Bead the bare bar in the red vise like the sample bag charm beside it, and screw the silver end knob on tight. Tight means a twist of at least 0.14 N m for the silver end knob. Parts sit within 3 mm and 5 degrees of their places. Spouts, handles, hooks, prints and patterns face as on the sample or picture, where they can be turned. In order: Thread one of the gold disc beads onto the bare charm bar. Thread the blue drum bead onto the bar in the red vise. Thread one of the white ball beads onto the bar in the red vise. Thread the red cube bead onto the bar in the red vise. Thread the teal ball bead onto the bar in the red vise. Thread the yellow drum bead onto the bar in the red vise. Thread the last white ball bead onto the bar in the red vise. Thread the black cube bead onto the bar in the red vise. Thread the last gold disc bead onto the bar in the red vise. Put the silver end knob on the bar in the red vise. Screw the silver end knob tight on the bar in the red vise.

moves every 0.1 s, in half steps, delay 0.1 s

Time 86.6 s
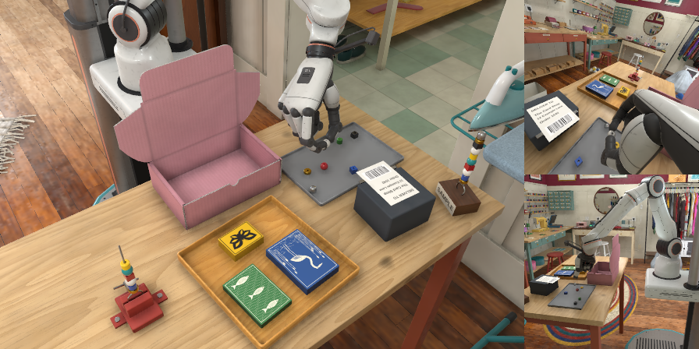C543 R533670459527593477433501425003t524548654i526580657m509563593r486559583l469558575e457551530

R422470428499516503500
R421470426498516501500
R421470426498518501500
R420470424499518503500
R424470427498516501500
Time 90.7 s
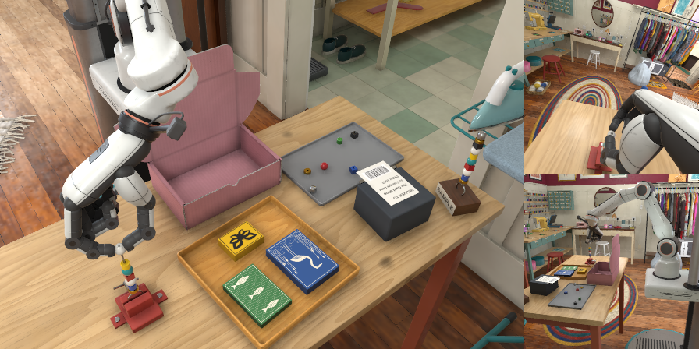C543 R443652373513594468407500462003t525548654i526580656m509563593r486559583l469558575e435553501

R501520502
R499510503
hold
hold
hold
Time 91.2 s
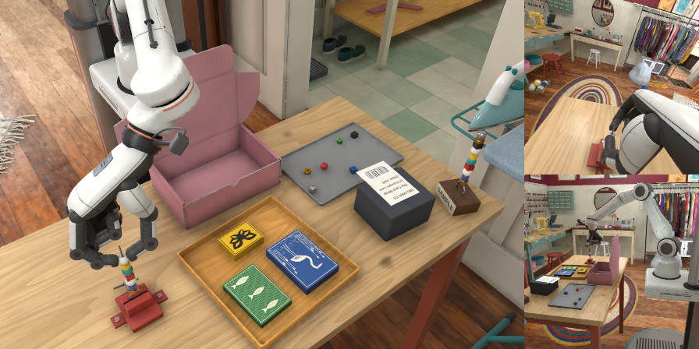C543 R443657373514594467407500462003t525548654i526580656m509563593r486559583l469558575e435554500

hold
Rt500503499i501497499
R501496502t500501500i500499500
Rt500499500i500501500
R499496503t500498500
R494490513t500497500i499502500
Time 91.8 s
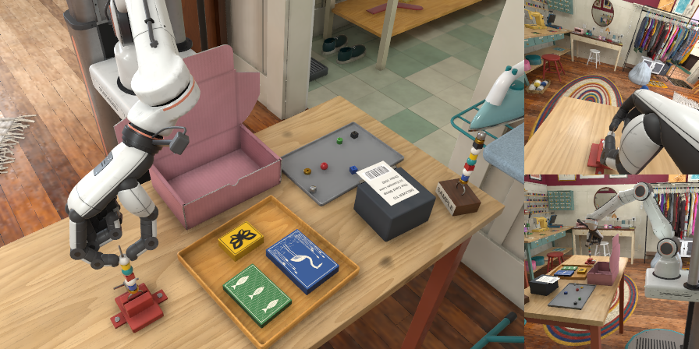C543 R443657373514594467407500462003t525548654i526580657m509563593r486559583l469558575e436554500

R489482523t500497500i499503500
R487476534t500493500i499510500m500498504r500499503l501498503
R490478544t500495500m500499507l501497504
R512486553t499498500i499507500m499499510r501496505l501498508
R538498559m499500508r500497505
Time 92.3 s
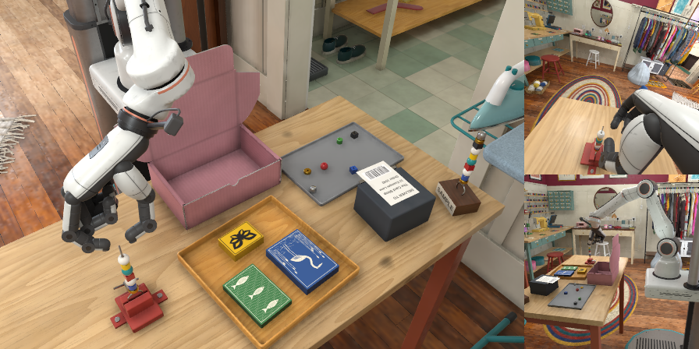C543 R440653380514593467407500462013t525541654i525589656m509561596r486558585l470556577e433550507

R561508565r500498504l500501504
R575512569m500500503r500500503l500500502
R581514569500498500500r500501502l500500502
R584516570502496499500r500501502
R583516566502494499500m500501501r500501502
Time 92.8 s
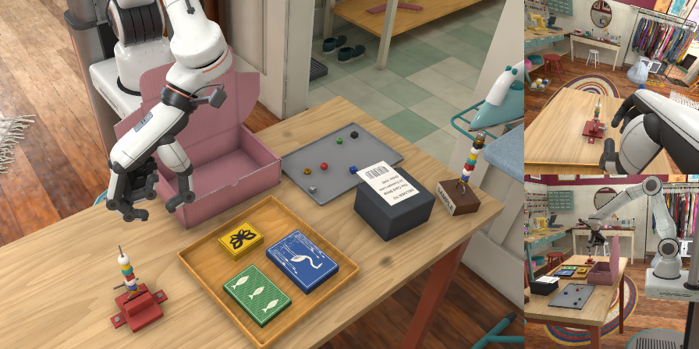C543 R457655397513593466408499462014t524541654i524592657m509561605r486556591l469556584e436547516

R585518566502492499500r500501502
R582518565502492499500
R583518566504492499500
R583518568504492499500
R581518569501492497500
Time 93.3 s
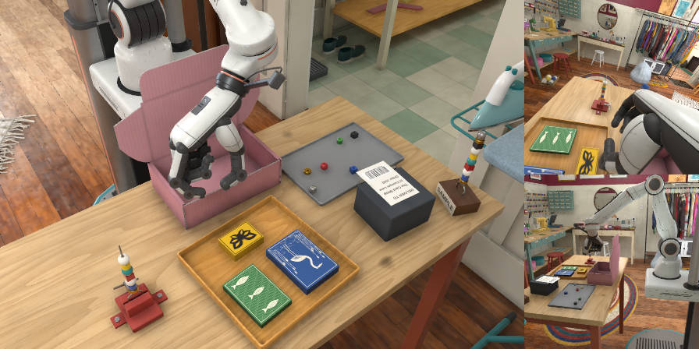C543 R479659415514593467410499457014t524541654i524592657m509562605r486557594l469556585e440547521

R580518570501490497500
R578518570504490499500
R576518571504492499500
R577518575501490497500
R573518576501490497500
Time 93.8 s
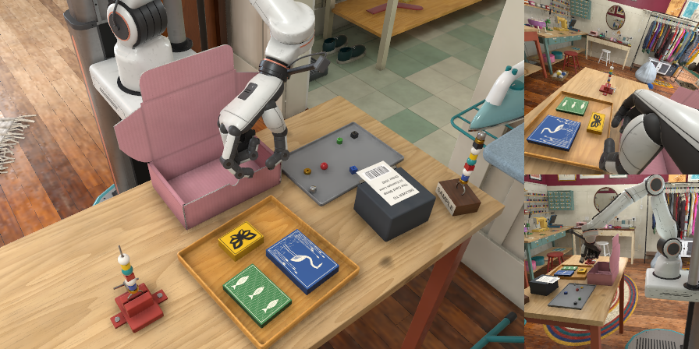C543 R500664434517593468413499451014t524541654i524592657m509562605r486557594l469556585e447548524

R571518577504492499500
R572516579504492499500
R570518577502492499500
R571518581502492499500
R567518582504492499500
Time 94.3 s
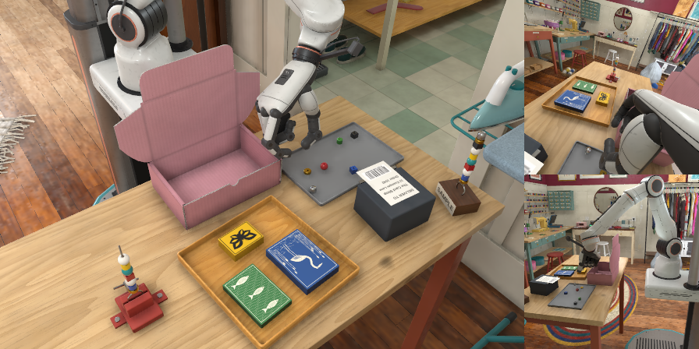C543 R520669455519593470417499445014t524541654i524592657m509562605r486557594l469556585e456550528

R567516582503494497500
R567518582501494497500
R567520582
R564522579
R566528579
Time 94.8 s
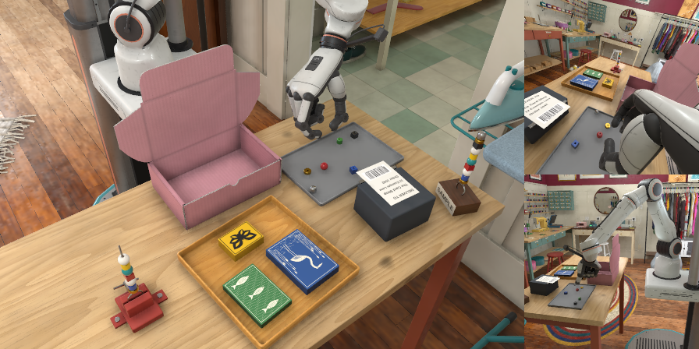C543 R538674477520593470419498441014t524541654i524592657m509562605r486557594l469556585e467555534

R567534576
R562540563
R551542543
R534538524
R517528507
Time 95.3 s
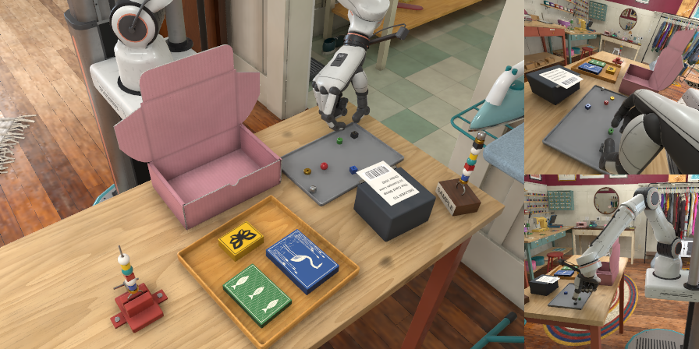C543 R555683495520593470419498441014t524541654i524592657m509562605r486557594l469556585e482566540

R506516500
hold
hold
hold
hold
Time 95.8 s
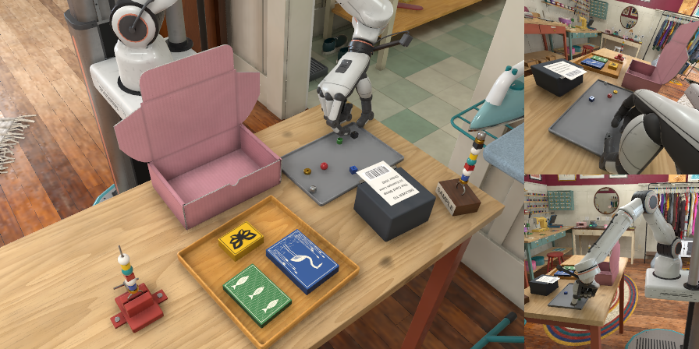C543 R558688496521593471420499441014t524541654i524592657m509562605r486557594l469556585e485569540

hold
R497498499
hold
R496498499
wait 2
R499504498t500502500i500497500
R501510497502500499500t500505500i501495500
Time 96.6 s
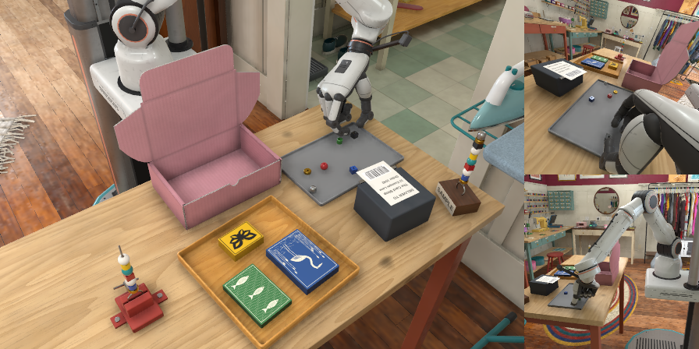C543 R558688496521594471420500440014t524541654i524592657m509562605r486557594l469556585e485568540

R501512497i501495500
R501506496i501495500
R499502498t500502500i500495500
Rt500502500i500495500
Rt500502500i500495500
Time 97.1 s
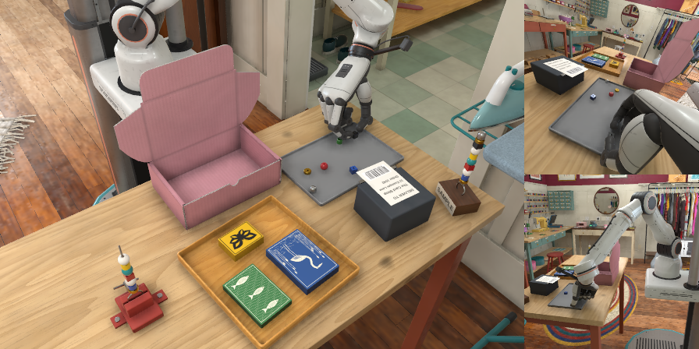C543 R558690495521594472420500440006t524547654i525586657m509562606r486557594l469556585e486570540

Rt500503500i501494500
Rt500504500i501494499
Rt500504500i501494499
Rt500499500i500498500
Rt500501499i500497499m500500499r500500499l501500499
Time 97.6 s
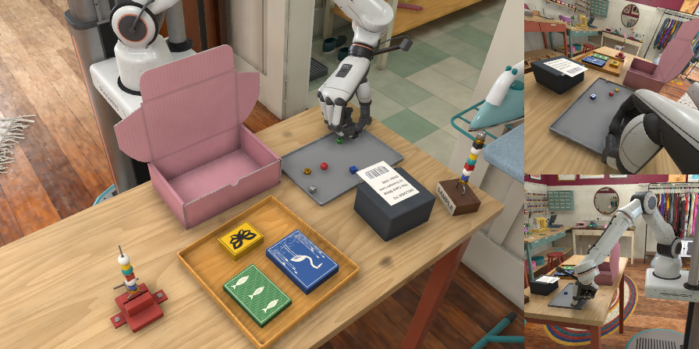C543 R558690495521594472420500440000t524550655i526579657m509562606r486557594l469556585e486570540

Rt500503498i500496498m500499495r500500496l501500496
R497496499
R495486498t501505498i501496498m500500495r500500496l501500496
R491472493m500500495r500500496l501501496
R477454476r500500496
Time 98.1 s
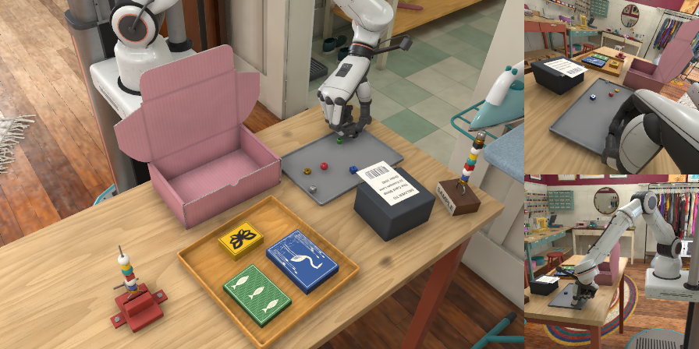C543 R558689495521594472420500440000t524549655i526578657m509561601r486557590l470556581e486569540

R458444460m500500496r500501496l500501497
R442444444m500501496r499501497l500501497
R434450434
R431458429m500501498r499502498l500501498
R427462426
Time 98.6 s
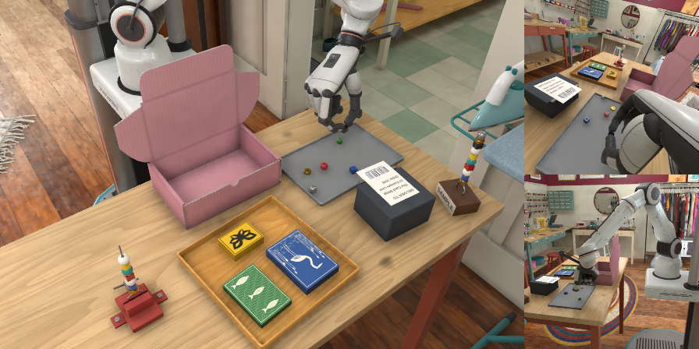C543 R547676483522594473420501440000t524549655i526578657m509562594r486558584l470558576e473559535

R427466424
R427468426
R427470426
R425472425
R424472423
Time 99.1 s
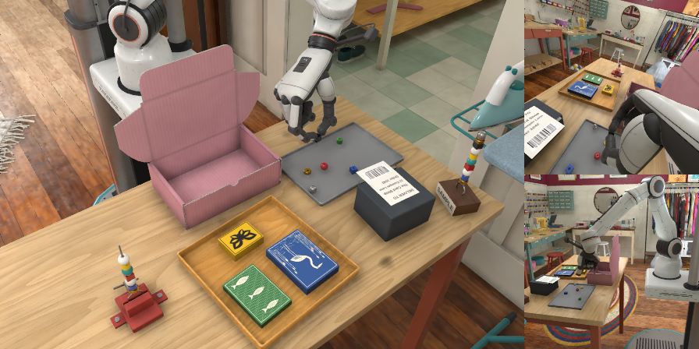C543 R528667463522594473420501440000t524549655i526578657m509563593r486559583l469558575e456550531

R427472424
R427472426496502501500
R424472423
R427470424
R427470424499504503500
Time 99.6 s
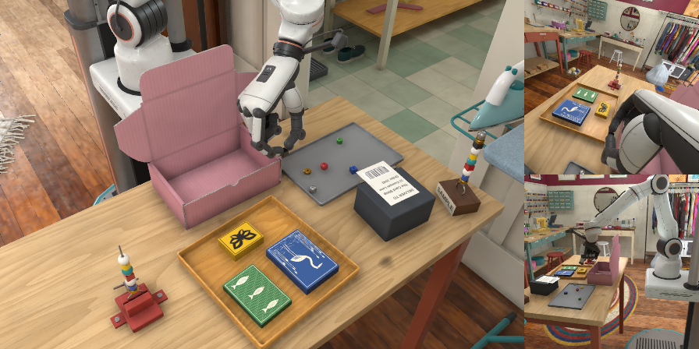C543 R508660442522594473420501440000t524549655i526578657m509563593r486559583l469558575e443546529

R424470423
R427474424
R427472424
R427470424
R427470424
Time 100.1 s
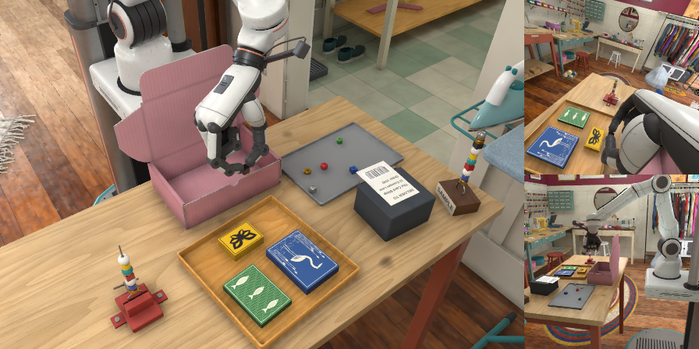C543 R488653422521594473419501441000t524549655i526578657m509563593r486559583l469558575e436545528

R427472424
R427474424
R427476424
R424476423
R427478424
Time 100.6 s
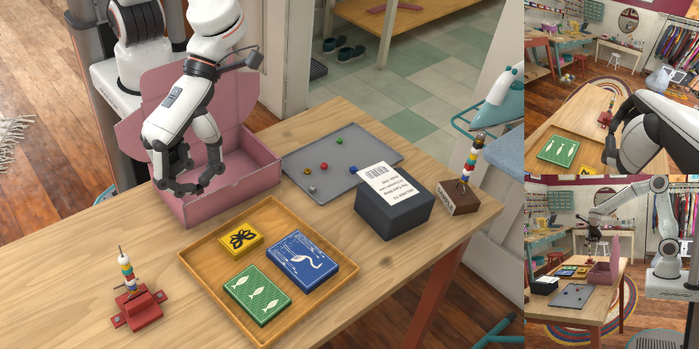C543 R469646401521594473419501441000t524549655i526578657m509563593r486559583l469558575e433545523

R426482422
R427488424
R430494427
R436500433
R454506453
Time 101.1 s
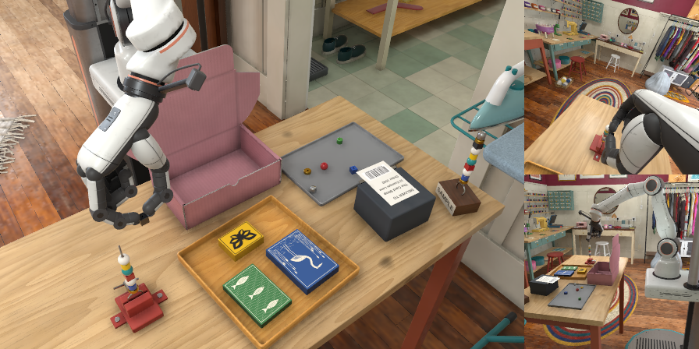C543 R449642380521594473419501441000t524549655i526578657m509563593r486559583l469558575e431548514

R473506471
R487504488
R497500497498502501500
hold
hold
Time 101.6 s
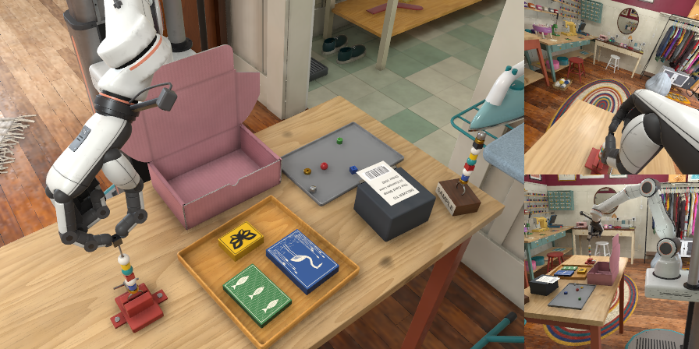C543 R442643373521594472419501442000t524549655i526578657m509563593r486559583l469558575e431550508

hold
hold
hold
R501498504
hold
hold
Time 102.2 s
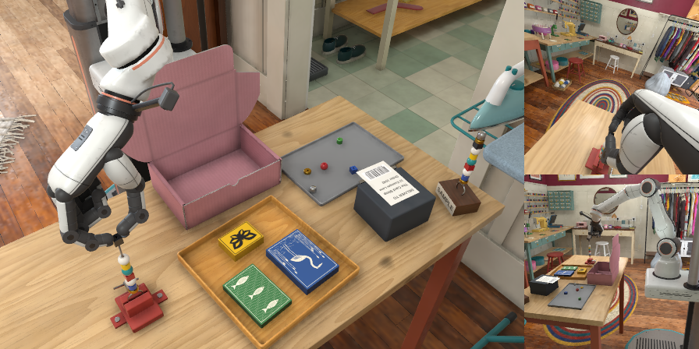C543 R443643373520594472419500442000t524549655i526578657m509563593r486559583l469558575e431550508

hold
R499506503500502500500
R499512503500504500500
R499516503
R499514503
R499518503
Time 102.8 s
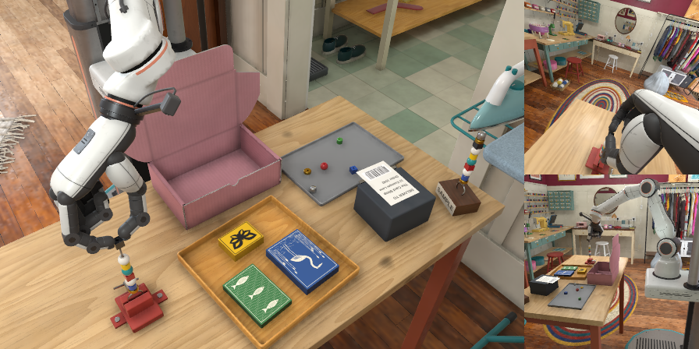C543 R443645373520594472418500443000t524549655i526578657m509563593r486559583l469558575e431550507

R499520503
R499522503
R499518503
R499512503
hold
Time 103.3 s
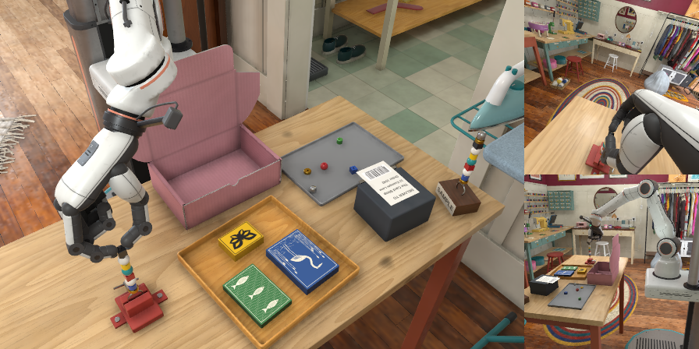C543 R443651373520594472418500443000t524549655i526578657m509563593r486559583l469558575e432551505

hold
hold
Rt501502499i500498499
R500496500t499500500i500499500
Rt500499500i500501500
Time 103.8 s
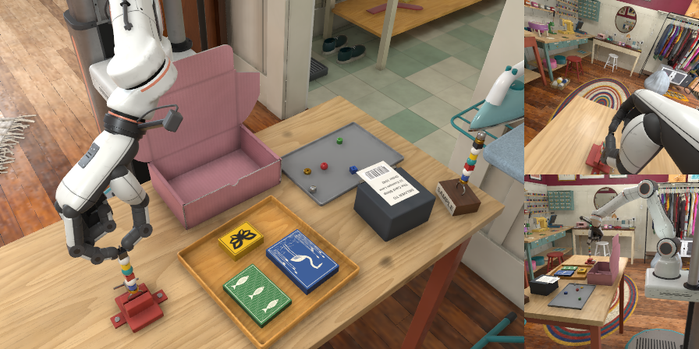C543 R443652373520594472418500443000t524549655i526578657m509563593r486559583l469558575e432551505

Rt500498500i500502500
R499498503t500497500i500503500
R498496505t500493500i499510500m500499504r500499503l500499502
R493490511t500489500i498514499m500499507
R486484522t500492500m500500509r501496505l501496505
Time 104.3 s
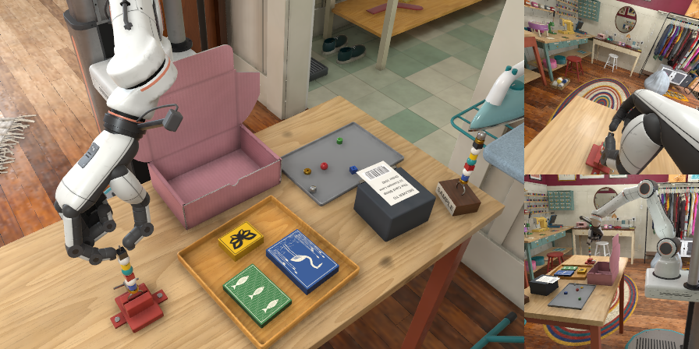C543 R443651373520594472418500443005t524546655i526582657m509562594r486559583l469558575e432551505

R480476533t500497500m500500507r500497505l501497505
R480476541m500500505
R503486552r500500503l501500503
R533498563500502500500r500501502
R557508571500506500500r500501502l501501502
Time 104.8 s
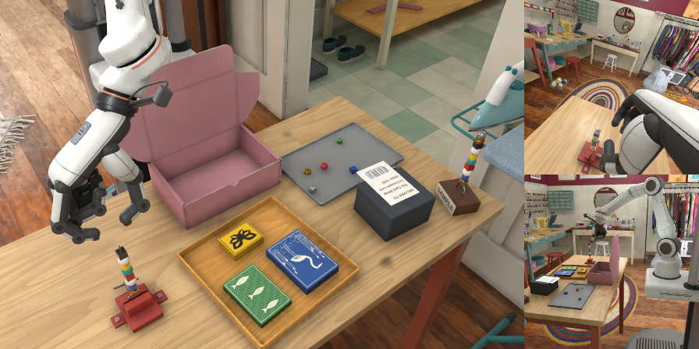C543 R440647382520594471418500443018t524539655i524594657m509562604r486555590l470554582e429547515

R570514579500510500500m500500501r500501502l500501502
R577518579502518499500r500501502
R578518577502524499500
R582520575502530499500
R582520575504534499500
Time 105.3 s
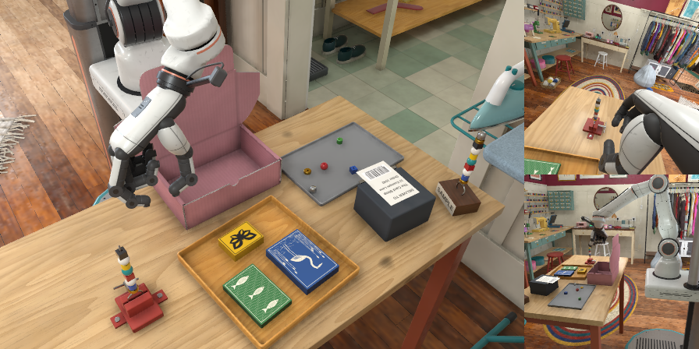C543 R457650402516593467411499455018t524539655i524594657m509561605r486557593l470555584e432545523

R581520573504536499500
R582522575504536499500
R582522575504536499500
R582522575504536499500
R581522573504536499500
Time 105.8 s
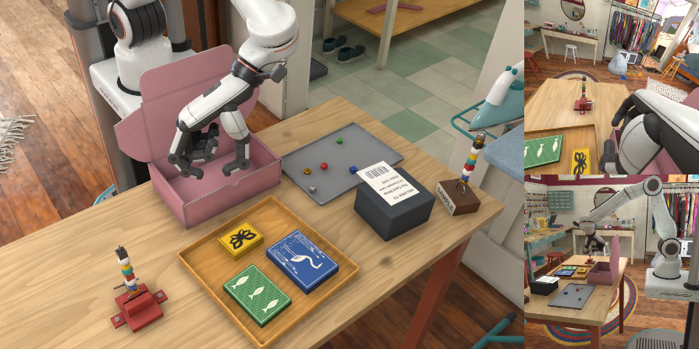C543 R478656423504593464401500488018t524539655i524594657m509561605r486557593l470555584e445549519

R581522573504536499500
R582520575501536497500
R582522575501534497500
R578524572504530499500
R581526573504526499500
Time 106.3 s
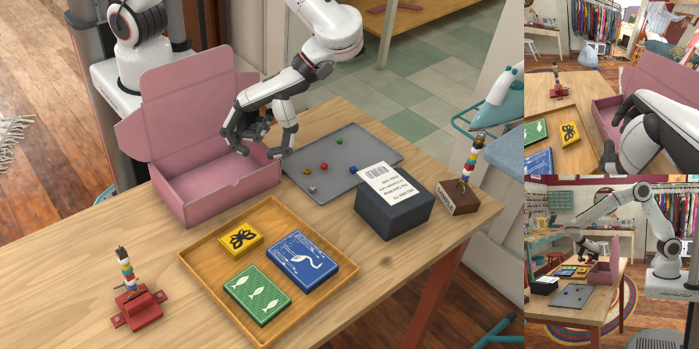C543 R499661443492593465402500521018t524539655i524594657m509561605r486557593l470555584e462557515

R578532570501518497500
R575540569501510497500
R570552560503504497500
R561560548
R542568530
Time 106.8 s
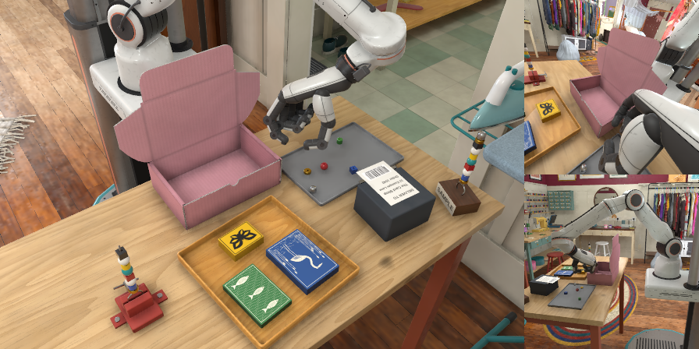C543 R520671461486594467407499536018t524539655i524594657m509561605r486557593l470555584e478568515

R525570512
R511558500
R501538496
R496518495
hold
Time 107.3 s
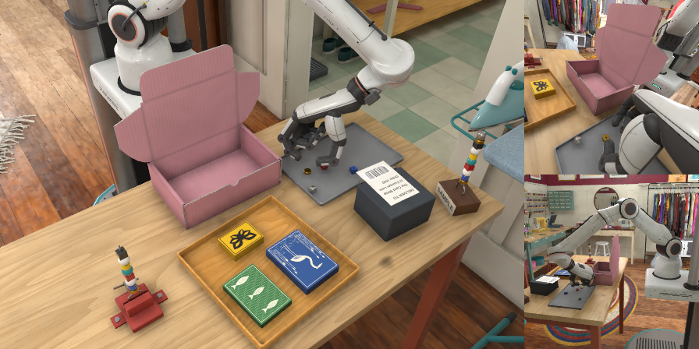C543 R526687465487594468407499536018t524539655i524594657m509561605r486557593l470555584e486577514

hold
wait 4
R497498499
hold
hold
hold
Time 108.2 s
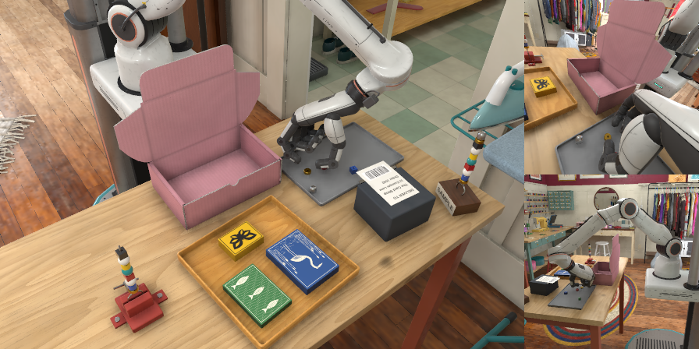C543 R526688464488594468407500536018t524539655i524594657m509561605r486557593l470555584e486577513

R496506499t500505500i500495500
R494516496
R494518496i500495500
R496514495t500502500i500495500
Ri500495500
Rt500502500i501495500
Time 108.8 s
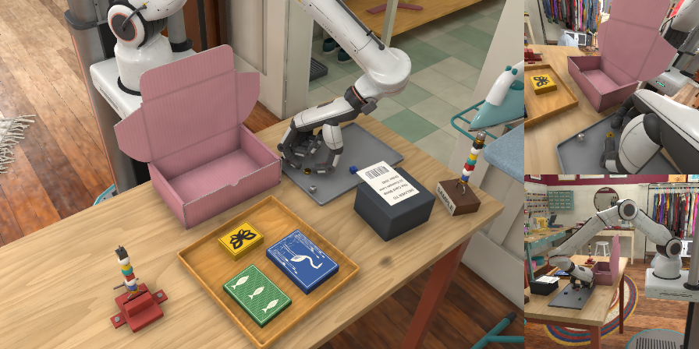C543 R526691463487594468407500536010t524544655i525589657m509561605r486557593l470555584e487578512

Rt500503500i501495500
Rt500504500i501495500
Rt500504500i500495500
Rt500504500i500495500
Rt500504500i500495500
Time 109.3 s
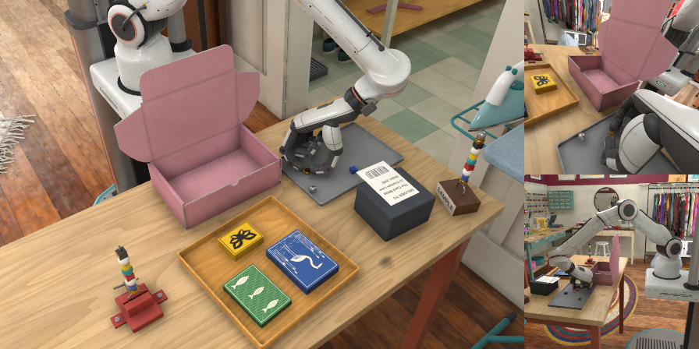C543 R526691463488594468407500536002t524548655i526581657m509561605r486557593l470555584e487578512

Rt500500499i500498499
Rt501503497i501496497m500500496r500501497l501501498
Rm500499495r500500496l501501496
R496486501t501506498i501495498r500500496
R495468498m500500495r500500496l500500496
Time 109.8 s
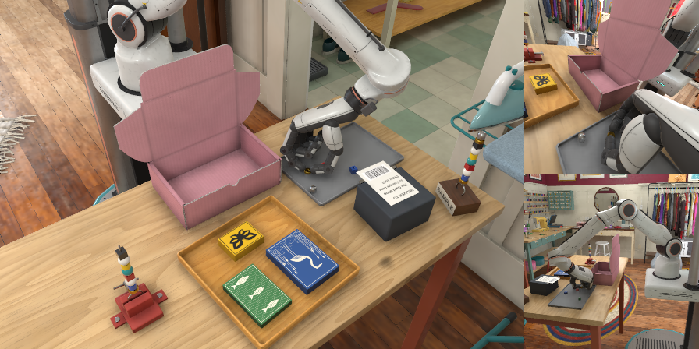C543 R526691463488594468407500536002t524548655i526580657m509561602r486558591l470556582e487578512

R492444490t500505498m500500495r500500496l500501497
R485426482t500505498r500500496l500501497
R473418465m500501496r499501496l500501497
R462418447
R453430434498500501500
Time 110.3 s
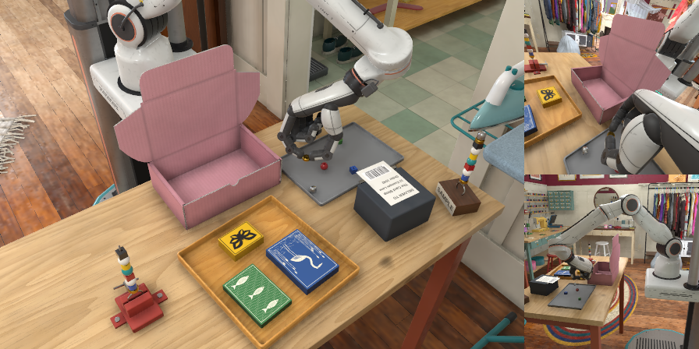C543 R523676459488594468407500536001t524548655i526580658m509561596r486557585l470557577e481571513

R448444425m500501498r500502498l501501499
R442456421499498503500
R439464417499496503500
R436470414497496503500
R435472417498496501500
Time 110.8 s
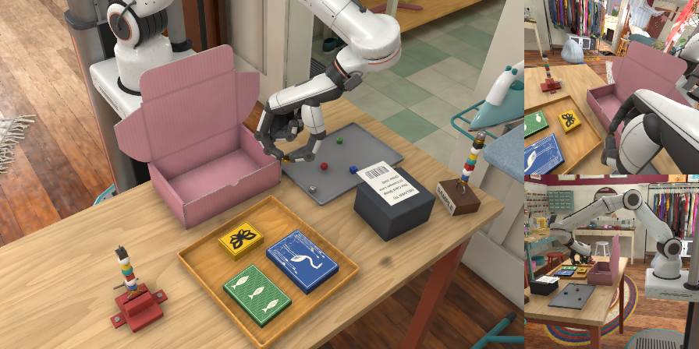C543 R510662438489594468406500534002t524548655i526580658m509563592r486559583l470559575e471566508

R434472419498494501500
R432472420496494501500
R429472423496496501500
R427472426498496501500
R424470427498494501500
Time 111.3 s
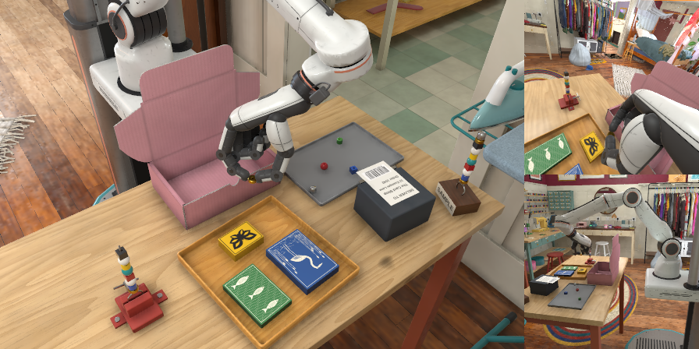C543 R492655416490594467404501529002t524548655i526580658m509563592r486559583l470559575e463563502

R424470434498494501500
R420470435
R417472438498496501500
R415474439499496503500
R415476439497496503500
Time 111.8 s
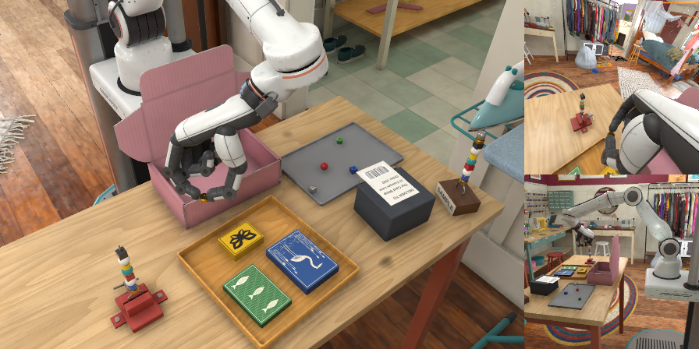C543 R471647397492594467403501525002t524548655i526580658m509563592r486559583l470559575e453561497

R419480437
R419486437
R426496439
R434504445
R454506459498500501500
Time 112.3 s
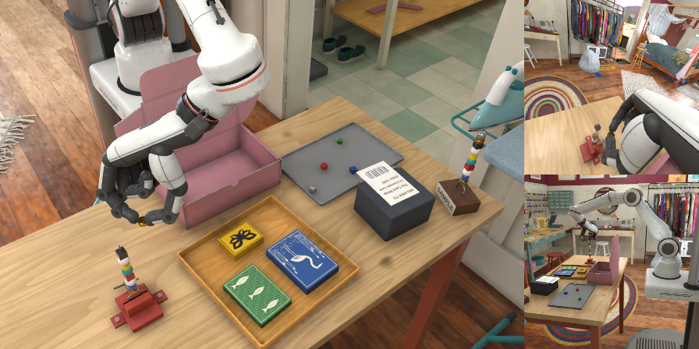C543 R449643380492594466403500523002t524548655i526580658m509563592r486559583l470559575e446563490

R472506476
R488504489
hold
hold
hold
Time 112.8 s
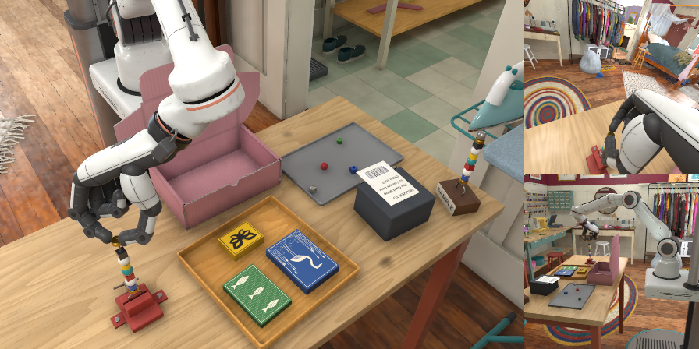C543 R442645373492594466403500523002t524548655i526580658m509563592r486559583l470559575e444566486

hold
R501498502
R501498504
R501498504
hold
hold
